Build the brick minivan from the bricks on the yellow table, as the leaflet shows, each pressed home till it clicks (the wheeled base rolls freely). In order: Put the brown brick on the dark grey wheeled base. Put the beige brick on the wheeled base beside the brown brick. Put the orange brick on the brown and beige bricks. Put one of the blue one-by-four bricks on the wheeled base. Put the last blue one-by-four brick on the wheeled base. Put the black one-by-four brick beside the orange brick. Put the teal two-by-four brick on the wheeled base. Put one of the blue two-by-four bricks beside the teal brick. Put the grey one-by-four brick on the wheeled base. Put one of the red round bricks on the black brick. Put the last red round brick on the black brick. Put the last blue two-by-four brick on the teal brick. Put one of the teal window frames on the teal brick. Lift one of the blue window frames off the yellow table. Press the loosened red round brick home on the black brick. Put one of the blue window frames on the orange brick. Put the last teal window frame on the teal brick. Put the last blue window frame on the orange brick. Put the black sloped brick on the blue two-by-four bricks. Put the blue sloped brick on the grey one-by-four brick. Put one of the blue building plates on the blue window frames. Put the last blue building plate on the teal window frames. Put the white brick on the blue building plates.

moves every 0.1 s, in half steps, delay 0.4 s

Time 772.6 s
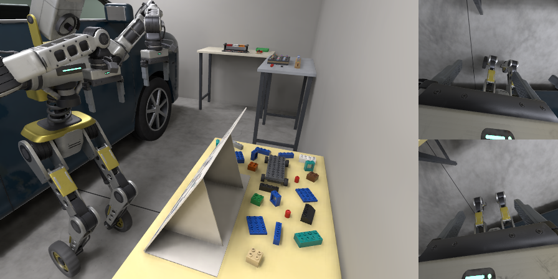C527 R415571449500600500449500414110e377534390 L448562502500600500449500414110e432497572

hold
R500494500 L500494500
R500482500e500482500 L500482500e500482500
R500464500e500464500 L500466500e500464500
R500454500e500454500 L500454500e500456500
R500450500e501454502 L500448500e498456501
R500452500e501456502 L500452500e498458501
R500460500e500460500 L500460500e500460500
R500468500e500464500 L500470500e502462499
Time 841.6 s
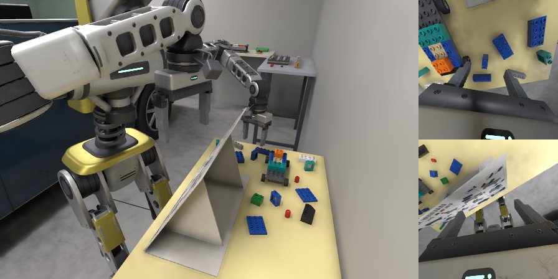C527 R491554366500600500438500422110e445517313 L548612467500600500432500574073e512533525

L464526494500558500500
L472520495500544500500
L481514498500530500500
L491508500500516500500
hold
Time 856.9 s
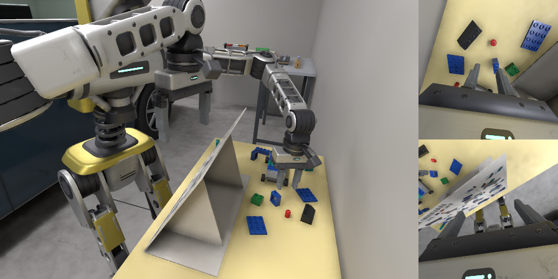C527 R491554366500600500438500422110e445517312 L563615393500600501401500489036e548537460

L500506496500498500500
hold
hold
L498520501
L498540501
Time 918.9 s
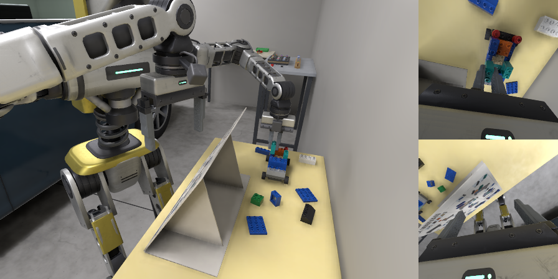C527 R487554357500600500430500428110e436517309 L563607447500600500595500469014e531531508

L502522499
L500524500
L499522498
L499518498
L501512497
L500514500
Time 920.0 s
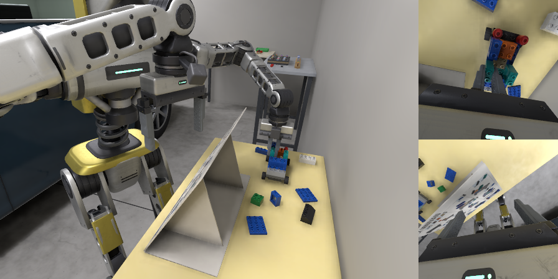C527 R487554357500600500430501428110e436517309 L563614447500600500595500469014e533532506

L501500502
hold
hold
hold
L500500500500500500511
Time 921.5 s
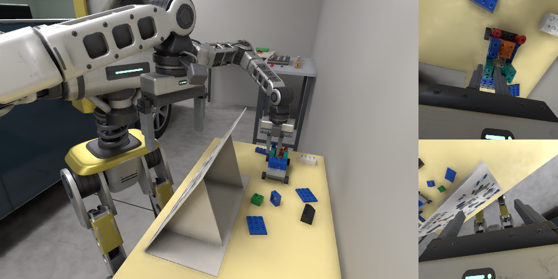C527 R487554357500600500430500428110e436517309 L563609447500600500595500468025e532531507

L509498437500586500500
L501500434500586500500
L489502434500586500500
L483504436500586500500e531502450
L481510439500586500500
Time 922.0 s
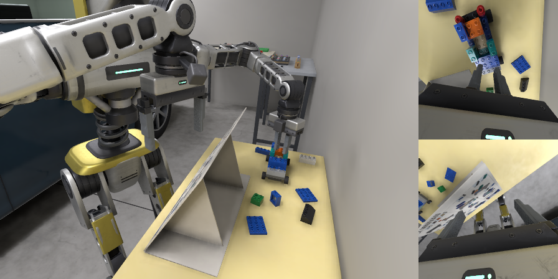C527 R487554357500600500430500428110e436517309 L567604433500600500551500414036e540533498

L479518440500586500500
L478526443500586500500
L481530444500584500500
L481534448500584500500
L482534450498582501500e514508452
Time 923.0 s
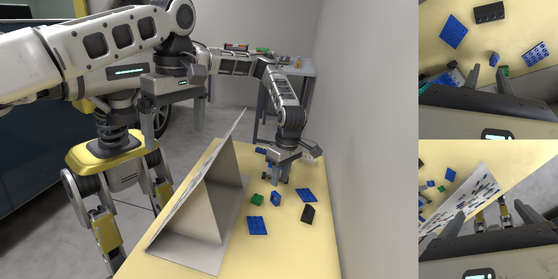C527 R487554357500600500430500428110e436517309 L558615402500600500414500449036e552538470

hold
L500520500
L498540501500498500500
L498542501
L500528500
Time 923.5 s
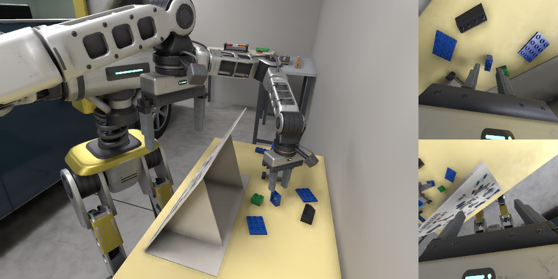C527 R487554357500600500430500428110e436517309 L558617400500600500409500459036e553539468

L500514500
hold
hold
L500500500500500500470
hold
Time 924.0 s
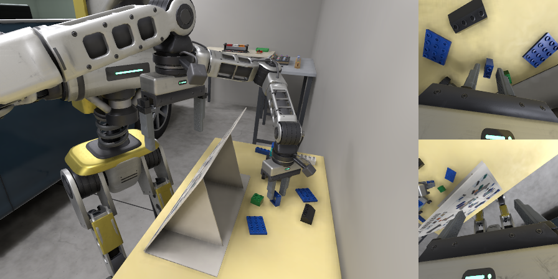C527 R487554357500600500430500428110e436517309 L557624400500600500409500459036e552542466

hold
hold
hold
hold
L500488500
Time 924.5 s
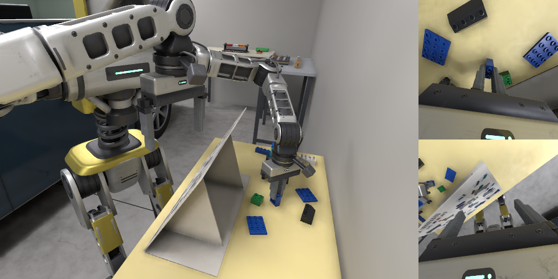C527 R487554357500600500430500428110e436517309 L557624400500600500409500459014e552542466

L500470500500502500500
L500444500500508500500
L500420500500516500500
L501408502500522500500
L505406509500524500500e498462517
L520418530501524502500
L533434552501522502500
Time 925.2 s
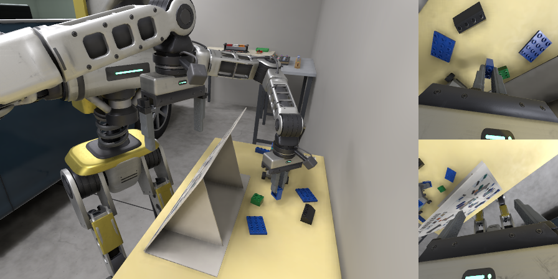C527 R487554357500600500430500428110e436517309 L557613400500600500406500465014e552538469

L543460570500522500500
L549480580500524500500
L553494583500524500500
L552500585500522500500
L549500587502522499500
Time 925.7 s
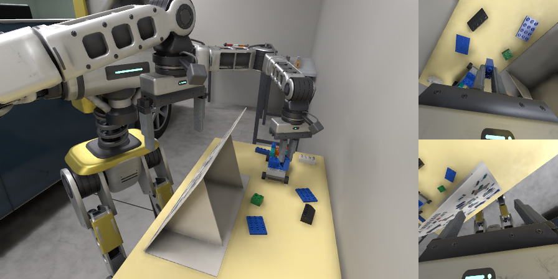C527 R487554357500600500430500428110e436517309 L564593410500600500401500486014e549531481

L543500589502524499500
L529502592500524500500
L515508593500524500500
L505532580502524499500
L501554562502522499500
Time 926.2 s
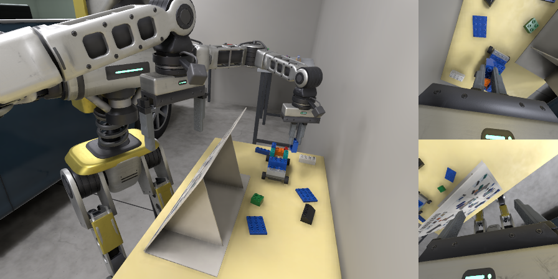C527 R487554357500600500430500428110e436517309 L577592434500600500400500508014e541531496

L499556538500516500500
L498544517500510500500
L499522505500506500500
L498506501
L500500500
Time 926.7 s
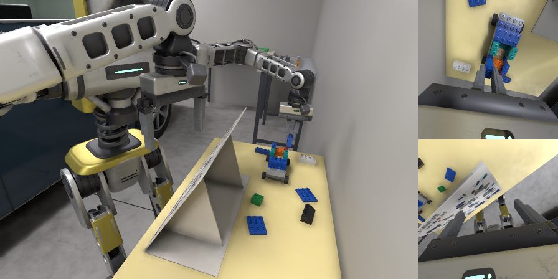C527 R487554357500600500430500428110e436517309 L579602453500600500404500528014e533531506

hold
hold
L500512500
L501522502
L500524504
L499522503
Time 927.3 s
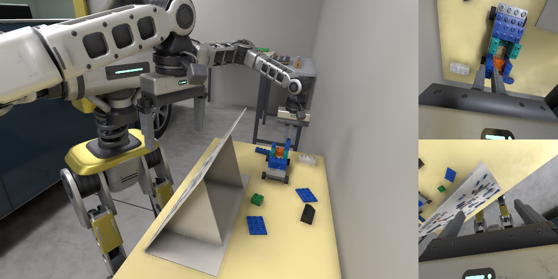C527 R487554357500600500430500428110e436517309 L579605454500600500405500531014e533531506

L498516501
L498512501
L500516500
L500520500
L500516500
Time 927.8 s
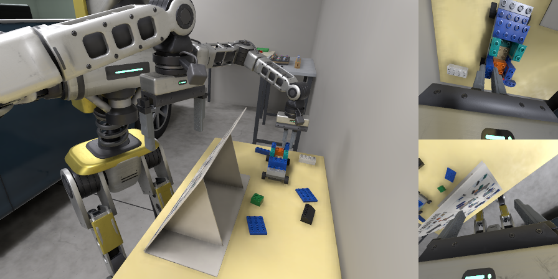C527 R487554357500600500430500428110e436517309 L579610455500600500405500531014e534531505

hold
L501508502500500500500
L501502502
hold
L502500499
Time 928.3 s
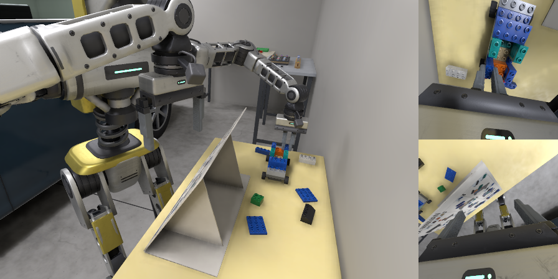C527 R486554357501600500430501428110e436517309 L578612455500600500405500531014e534531505

hold
hold
hold
hold
L500500500500500500511
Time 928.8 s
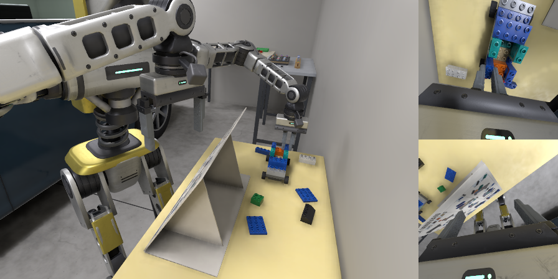C527 R487554357500600500430500428110e436517309 L579612455500600500405500531014e534531505

hold
hold
hold
L500492500
L500474500
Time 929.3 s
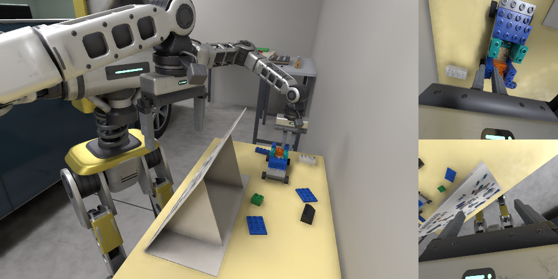C527 R487554357500600500430500428110e436517309 L579612455500600500405500531025e534531505

L500462479500488500500
L500466437500464500500
L500478401500444500540
L501490383500436500540e557506427
L501502379500434500540e558506413
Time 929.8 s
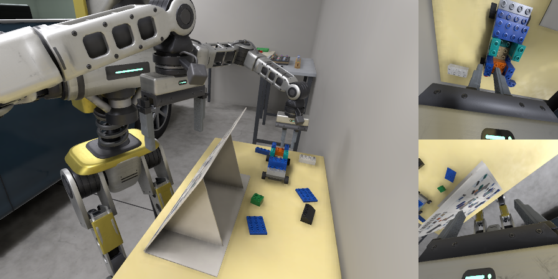C527 R487554357500600500430500428110e436517309 L579607453500600500404500527025e534531505

L500512377500432500519e553506404
L499524380500432500500
L500536384500432500500
L500548389500432500500
L499556392499434498500
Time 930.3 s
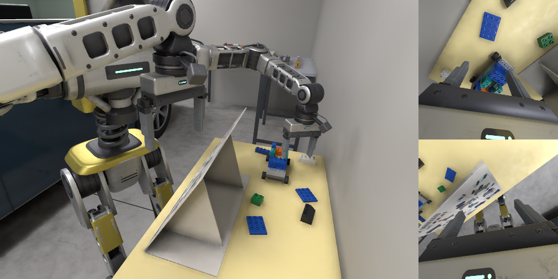C527 R487554357500600500430500428110e436517309 L579605422500600500405500470084e548533485

L500552405499442498500
L501540430499456498500
L501526458499472498500
L499512482497488499500
L500502496
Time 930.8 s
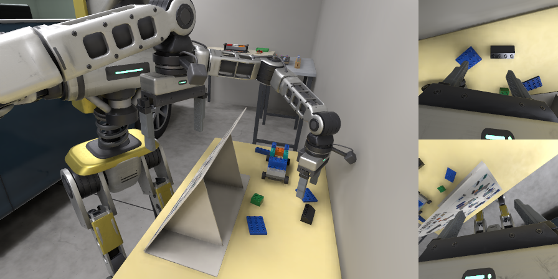C527 R487554357500600500430500428110e436517309 L579618392500600501440500420084e554540456

L501500502500500500500
hold
hold
L500520500
L501540502
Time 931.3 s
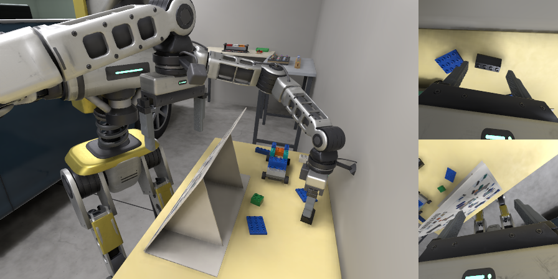C527 R487554357500600500430500428110e436517309 L579621386500600500450500413084e553543450

L501542502
L500528500e498506492
L499514498
hold
hold
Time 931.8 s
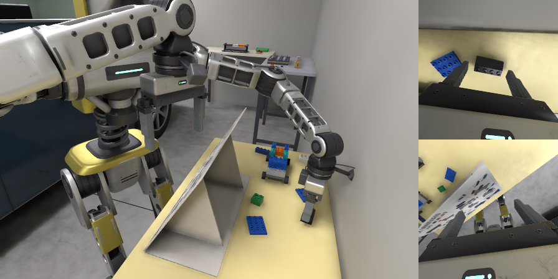C527 R487554357500600500430500428110e436517309 L579628387500600500450500413084e553546448

L500498500500500500466
hold
L500500500
hold
hold
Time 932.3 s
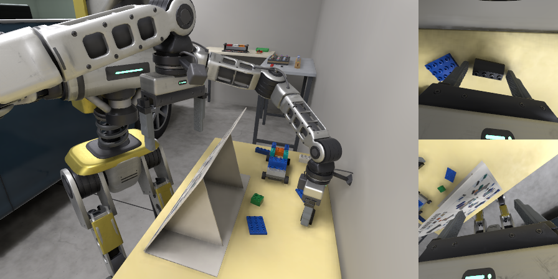C527 R487554357500600500430500428110e436517309 L579629387500600500450500413064e553546447

hold
L500488500
L500470500500504500500
L501436502500526500500
L497410506500550500500
L491404533500562500500
L486420564501566502500
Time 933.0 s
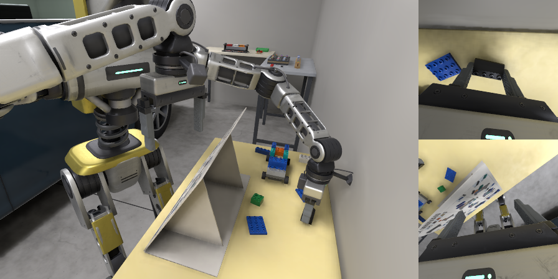C527 R487554357500600500430500428110e436517309 L579627386500600500450500413062e553545448

L481452590501566502500e493466595
L475482607501566502500
L472496614501568502500
L473500616501568502500
L473502613500564500500
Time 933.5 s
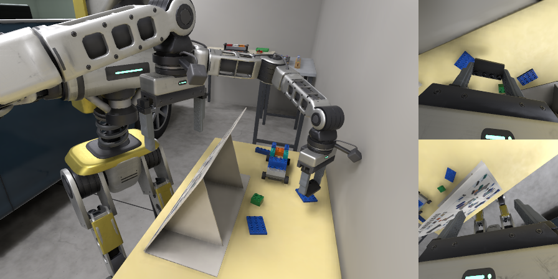C527 R487554357500600500430500428110e436517309 L577606396501600500414500449062e553534466

L476502605500560500500
L481500583503550501500
L487500556503536501500
L492500530500518500500
hold
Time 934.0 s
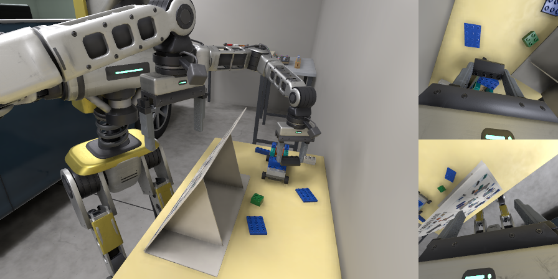C527 R487554357500600500430500428110e436517309 L569605427500600499400500509062e542532495

hold
hold
hold
hold
L502512499
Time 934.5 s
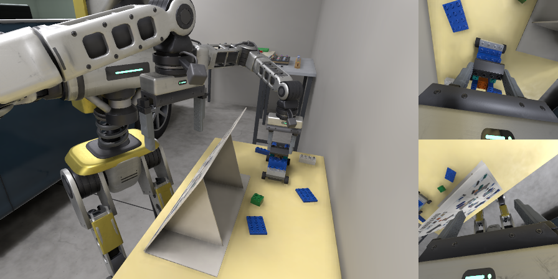C527 R487554357500600500430500428110e436517309 L567605438500600500405500531062e537532501

L503522501500502500500
L502526503
L502522503
L501516502
L500514500
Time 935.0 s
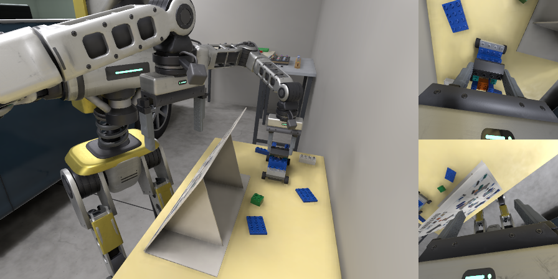C527 R487554357500600500430500428110e436517309 L567607438500600500405500531062e538532501

L499522498
L500532500
L499536503
L501534506
L502524508
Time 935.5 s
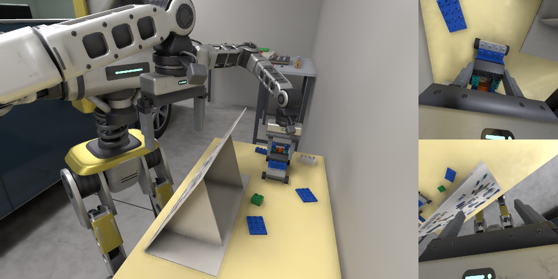C527 R486553357501600500430501428110e436517309 L567611438500600500405500531062e538533500

L501514509
L500512504
hold
hold
hold
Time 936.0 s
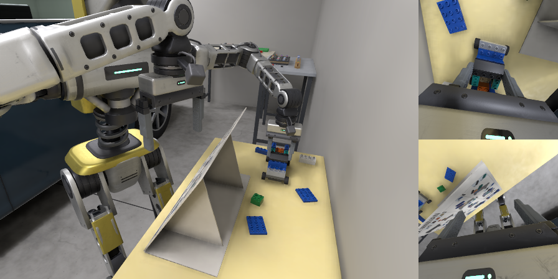C527 R487554357500600500430501428110e436517309 L567611438500600500405500531062e538533500

hold
hold
L499504503
L499496503
hold
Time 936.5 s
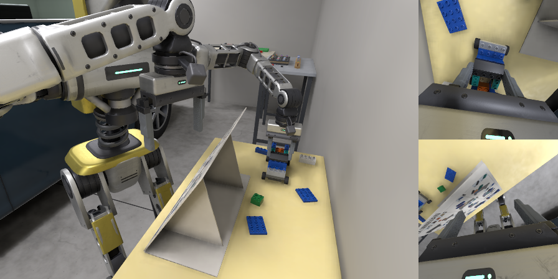C527 R487554357501600500430501428110e436517309 L567611438500600500405500531062e538533500

L500496500
hold
hold
hold
hold
